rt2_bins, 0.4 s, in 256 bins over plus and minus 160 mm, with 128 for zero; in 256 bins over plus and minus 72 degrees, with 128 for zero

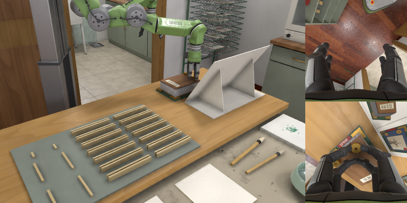R 641 -155 83, 0 0 -100, -6 -100 0, 17, tips 19 -16 146, 18 17 146, -18 5 141, -18 -5 141. L 438 355 168, 0 -1 -100, -94 33 0, 126, tips 19 74 147, 18 -74 147, -18 -74 147, -18 74 147. Base. Camera 352 -1447 651, 5 87 -49, 100 -5 2

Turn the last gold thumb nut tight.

0 130 133 128 129 128 93 221 128 103 142 128 163 151 128 151 144 128 105 143 128 128 128 128 128 128 0 128 128 128 128 128 128 128 128 128 128 128 128 128 128 128
